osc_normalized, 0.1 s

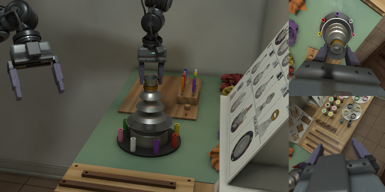R 370 -335 1197, 56 -32 -77, -50 -87 0, 94. L 412 143 1086, -1 0 -100, -81 -58 1, 54. Camera 1033 -952 1561, -47 79 -39, 86 52 2

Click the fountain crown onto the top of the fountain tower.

[0.000, 0.000, 0.000, 0.000, 0.000, 0.000, -1.00, 0.000, 0.000, 0.000, 0.000, 0.000, 0.000, -0.56]
